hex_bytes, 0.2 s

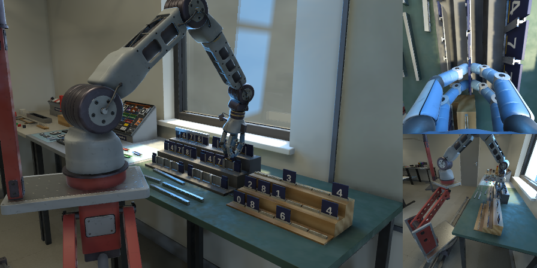R 117 378 1354, -13 98 13, 73 0 68, 0, tips 18 -8 146, 18 7 146, -18 7 146, -18 -8 146. Base. Camera 516, 0 22 98, 100 0 0

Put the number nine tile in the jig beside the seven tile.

7D58108067F87A8800FFF800800800800800800800800800800800800800800800
